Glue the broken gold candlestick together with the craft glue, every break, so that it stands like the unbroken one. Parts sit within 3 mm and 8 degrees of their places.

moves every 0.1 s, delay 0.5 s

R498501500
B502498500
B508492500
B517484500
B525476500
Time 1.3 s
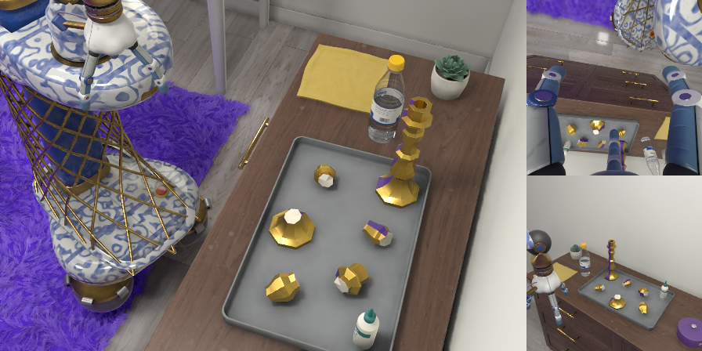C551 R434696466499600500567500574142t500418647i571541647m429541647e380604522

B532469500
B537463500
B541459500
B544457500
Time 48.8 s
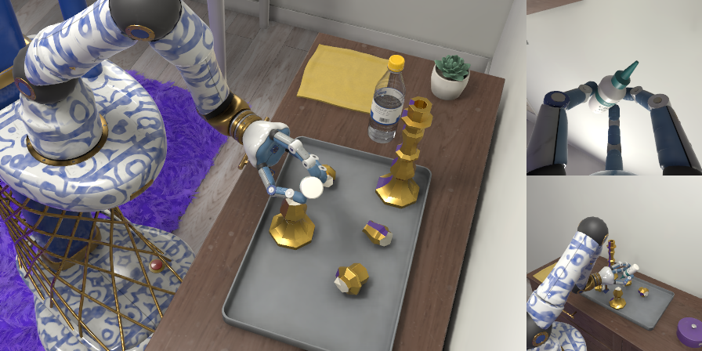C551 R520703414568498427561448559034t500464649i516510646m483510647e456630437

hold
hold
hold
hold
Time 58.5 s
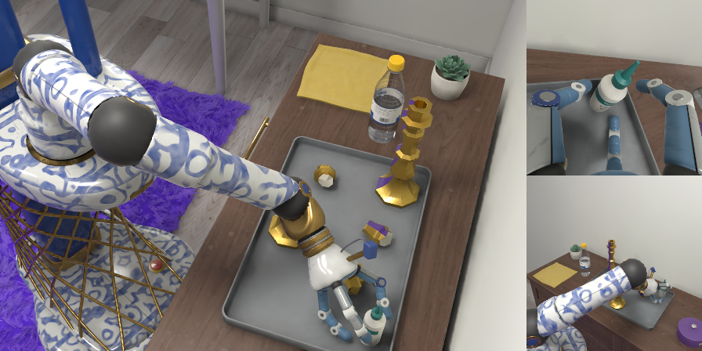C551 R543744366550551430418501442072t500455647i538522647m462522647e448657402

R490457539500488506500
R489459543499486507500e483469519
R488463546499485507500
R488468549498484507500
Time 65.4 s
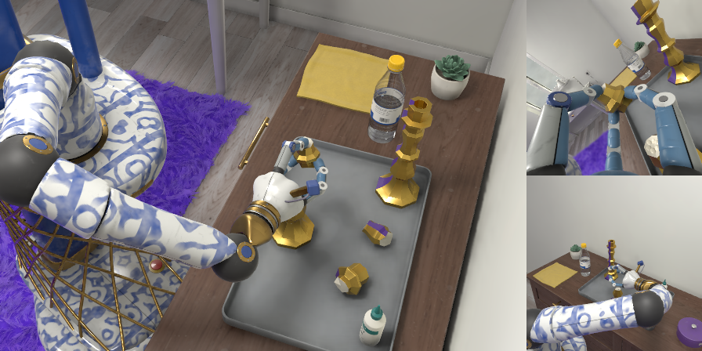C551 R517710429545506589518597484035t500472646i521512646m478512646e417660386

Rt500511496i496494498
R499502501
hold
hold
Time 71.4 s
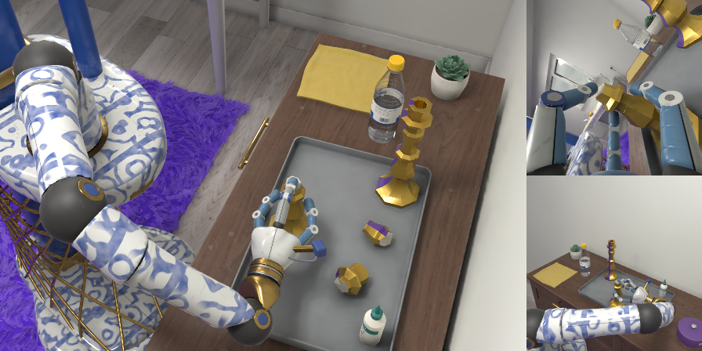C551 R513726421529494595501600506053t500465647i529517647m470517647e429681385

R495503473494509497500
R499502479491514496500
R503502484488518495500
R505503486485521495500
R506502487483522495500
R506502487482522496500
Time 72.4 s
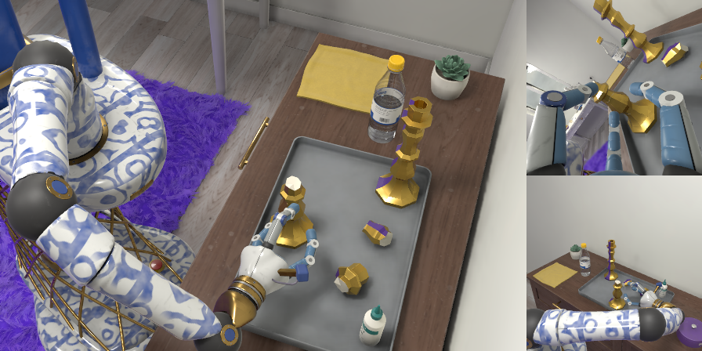C551 R514729407553507585507599487053t500465647i530517647m470517647e417675383

R506503488480520500500
R506503489479519501500
R507504489479519502500
R507505489480518502500
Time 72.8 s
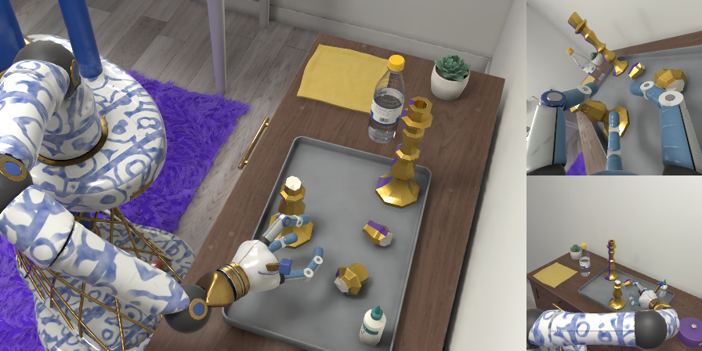C551 R517730400576523561505592461053t500465647i530517647m470517647e404665383

R507505490480518504500
R507505490479518505500
R508505489479518506500
R508504489479518506500
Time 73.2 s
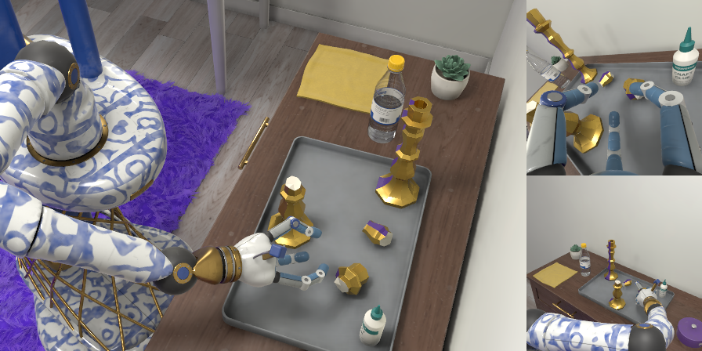C551 R521732394589536529491576436053t500465647i530517647m470517647e392667383

R509504490480518507500
R510504489480518508500
R510505489480518510500
R510504489482517510500
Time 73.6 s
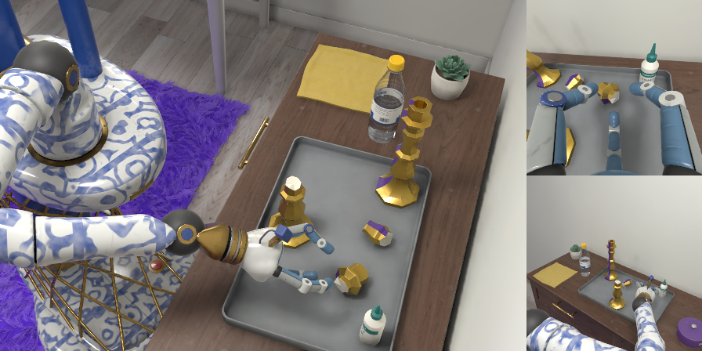C551 R525733387590544494469553421053t500465647i530517647m470517647e387687381

R510504491486513508500
R508504492491509505500
R505503495495506503500
R503502498497503501500
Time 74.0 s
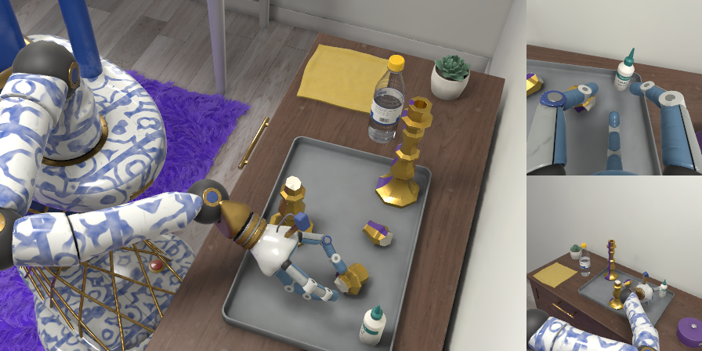C551 R528735381581546464448529419053t500465647i530517647m470517647e400692380

hold
hold
R499500501
hold
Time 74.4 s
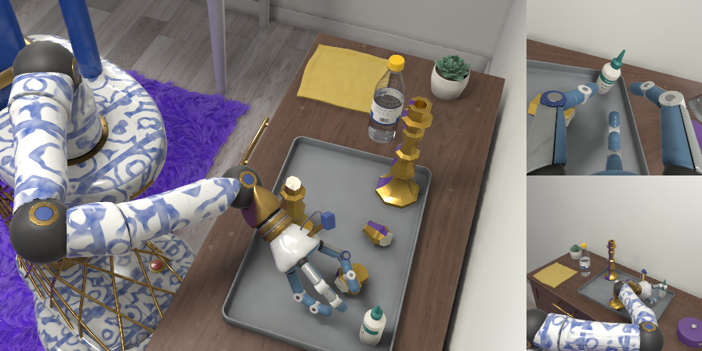C551 R532736375566544439431504428053t500465647i530517647m470517647e417689382

hold
Rt500492500i497499501m503498501
hold
Rt500492500
Rt500492500i497498501m503498501
Ri496498500m504498500
Ri496497500m504498500
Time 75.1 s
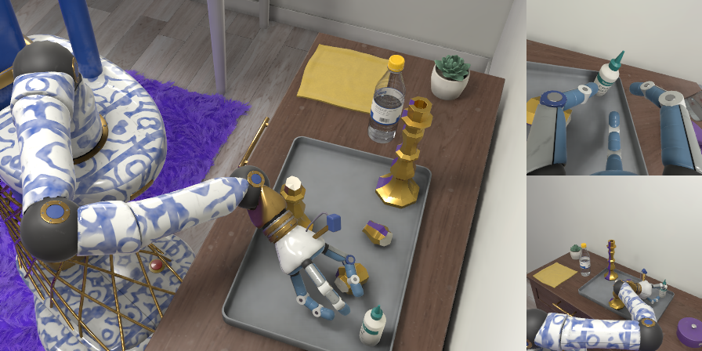C551 R533737374563542435428500431053t500465647i530517647m470517647e420690383

Rt500498500i495497499m505498499
Ri495497499m505498499
Ri495497499m505497499
Ri495497499
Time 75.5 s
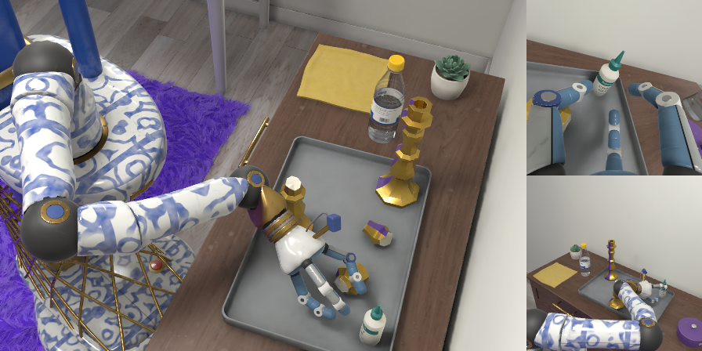C551 R533737374563542435428500431055t500457647i527516648m473516648e420690383

Rm504497500
Rm503498500
R500501500
R506506494
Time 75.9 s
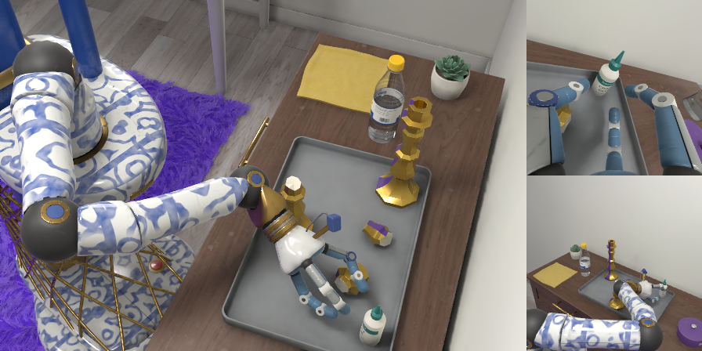C551 R533737374563542435428500431050t500452647i522513648m478513647e420690383

R513510489e516513505
R516512487e518515506
R514511487500500500500e517514506
R511508490
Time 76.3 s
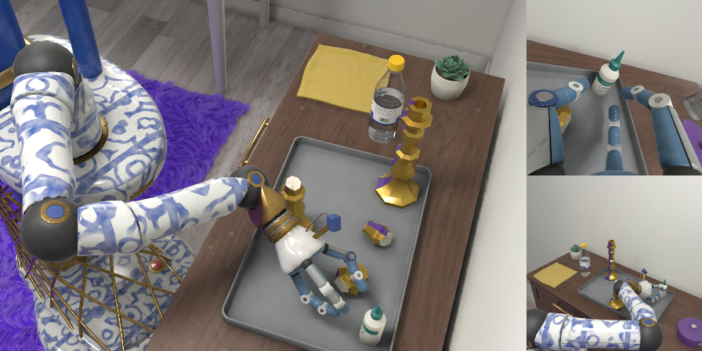C551 R533737374563542435428500431044t500452647i518510647m482511647e420690383

R508507493500500500500
R507505497
R506503501
hold
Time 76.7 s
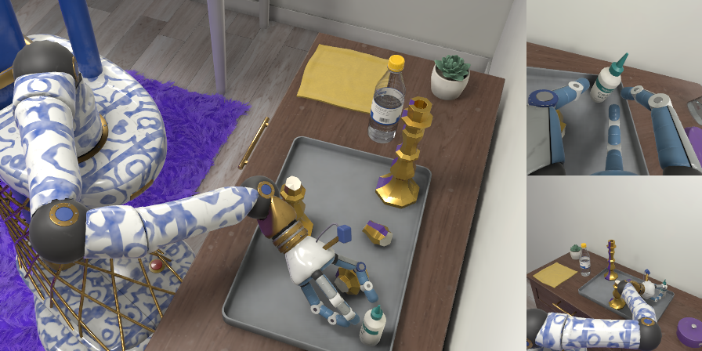C551 R538740370563542435428500431042t500452647i517510647m483510647e423692383

R500500501
hold
hold
Rt500511500
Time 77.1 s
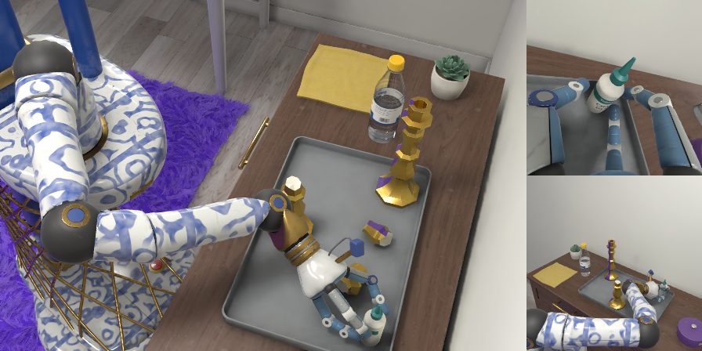C551 R542743366562543434428500431042t500452647i517510647m483510647e426694385

Rt500508501
Rt500508501
Rt500507501
Rt500508500
Rt500509500
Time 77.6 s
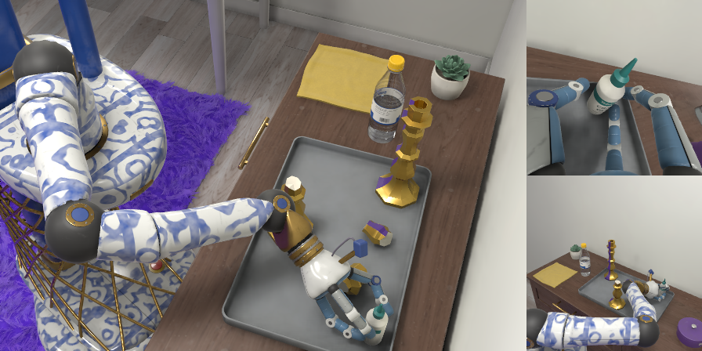C551 R544744366562542434428500431042t500452647i517510647m483510647e427694385

Rt500510499i499499500m500499499
Ri499497500m500497499
Ri498495499m500496498
Ri498492498m500493498
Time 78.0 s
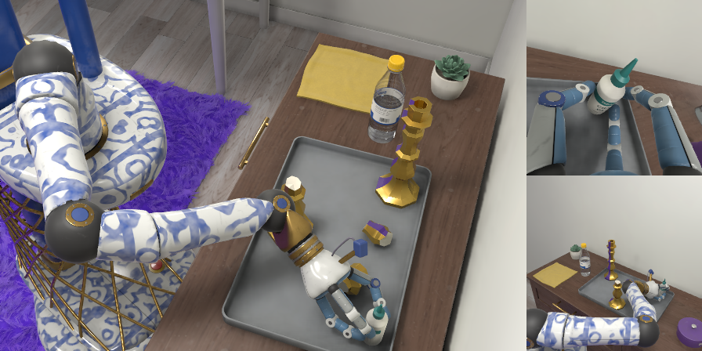C551 R544744366562542434428500431036t500461648i517510647m483510647e427694385

Ri497491497m501492497
Ri497491497m502491498
R498498502
R495487505498498503500
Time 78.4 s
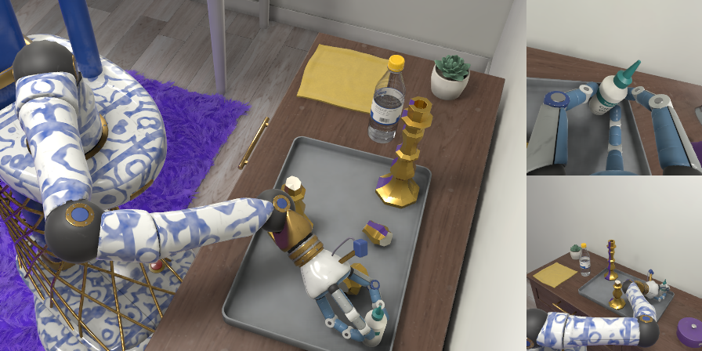C551 R544744366563542434428500431035t500465649i517512647m483512647e427694385

R491474510494495506500
R483469519489490513500
R475471527483485519500e495461500
R472473532480483523500
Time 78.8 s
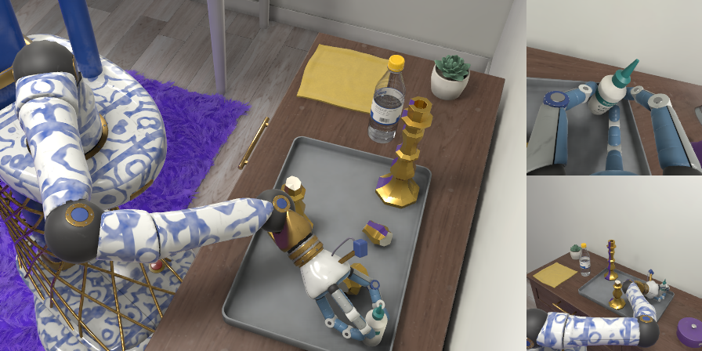C551 R544743366562542434428500431034t500464649i517510647m483510646e427694385

R472475532478483524500
R474477532476483524500
R475477531476484524500e506455517
R477478530475485524500e509458520
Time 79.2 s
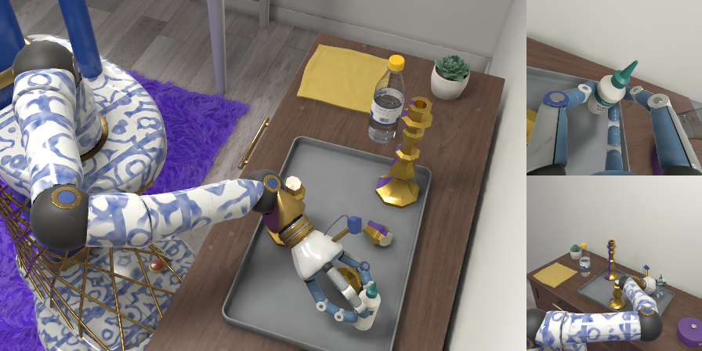C551 R538733372564543436437482425034t500463649i516509646m483509647e425684384

R480479529474485524500e512460524
R482479528473486524500e515462527
R484480527473487523500e516467528
R486481526473489522500e519472529
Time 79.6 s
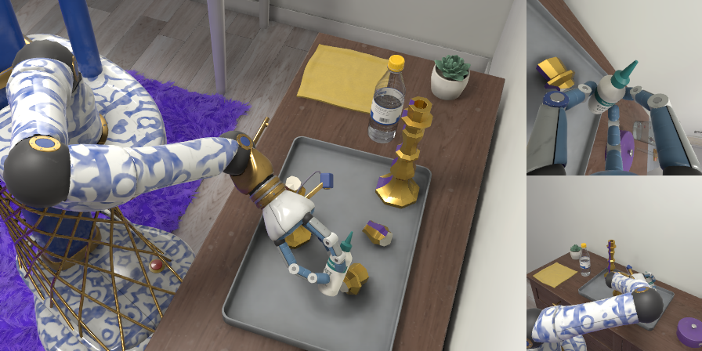C551 R527723385565544438470440426034t500463649i516509646m483509647e422661387

R488482525472490522500e521477529
R491483524471491521500e522481528
R493484522471492521500e523488527
R495485521471493520500e524493524
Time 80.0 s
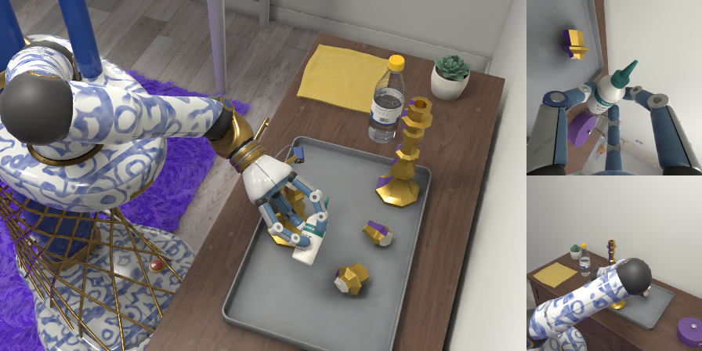C551 R519715395564542435504414449034t500463649i516509646m483509646e424641398

R496486520471494519500e526498522
R499487518471496519500e528503519
R501488517470498519500e530508516
R503490515471499517500e531512515
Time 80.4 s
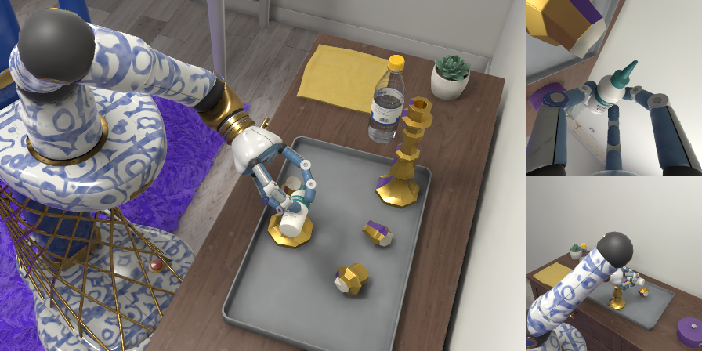C551 R514708404563534430538408490034t500463649i516509646m483509646e430628412

R504492514473500515500e531515513
R504498511479501512500e527514512
R503504507487501507500e522512512
R501505504493501503500e515509509
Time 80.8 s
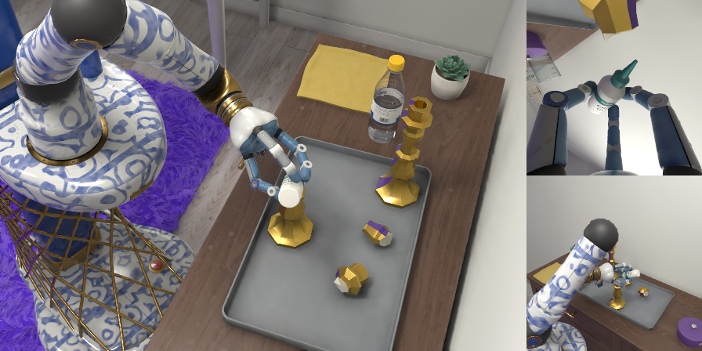C551 R513701412562520424561427531034t500463649i516509646m483509646e439624424

R499504502497501502500e509506504
Re505505499
hold
hold
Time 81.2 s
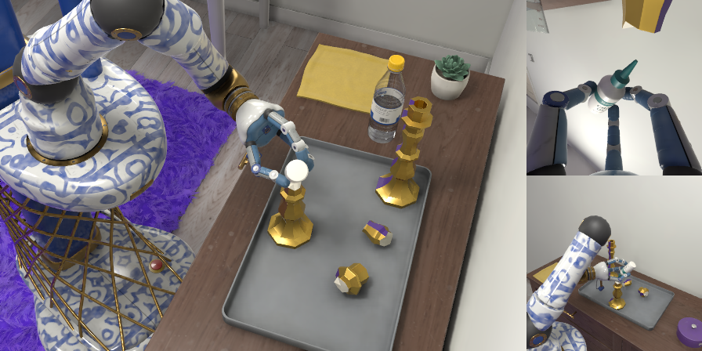C551 R515697417559502420575462554034t500463649i516509646m483509646e450626433

hold
hold
R501504504
R503508506e511510501
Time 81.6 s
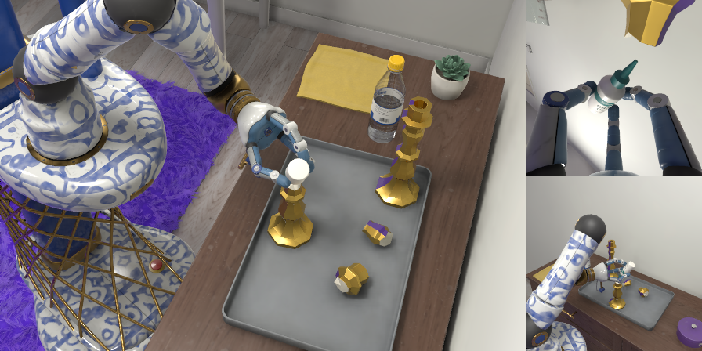C551 R515699417559500419576466555034t500463649i516509646m483509646e453627437

R502509505e511509503
R500507503e508508502
R499506501
R498504501
R496502501
R495501501
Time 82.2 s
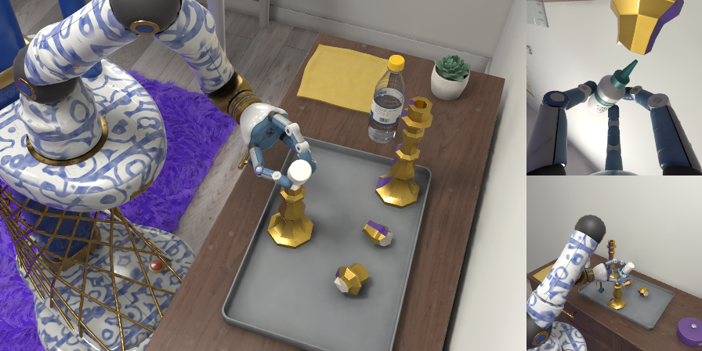C551 R516700418559500419576466555034t500463649i516509646m483509646e455628438

R494500501
R494501500
R495501499
R496502497
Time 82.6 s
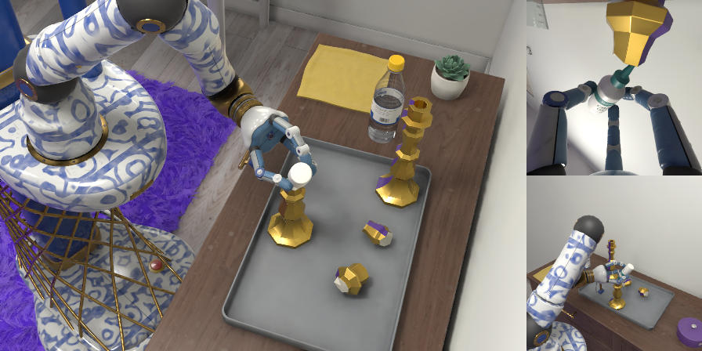C551 R516702418559500419576466555034t500463649i516509646m483509646e457629440

R497502497
R498502497
R499501497
R500500497
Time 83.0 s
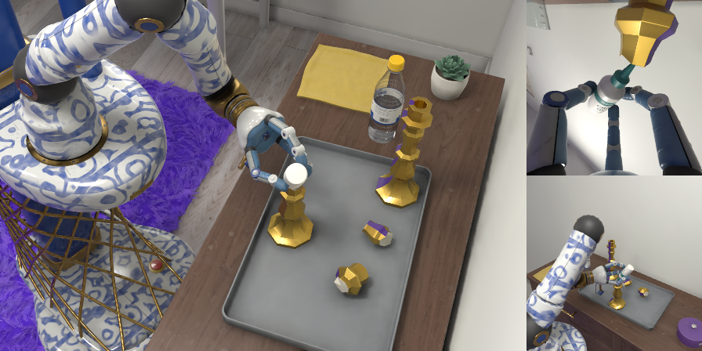C551 R515703418559500419576466555034t500463649i516509646m483509646e456629440

R502500497
R503501498
R503502499
R503503501
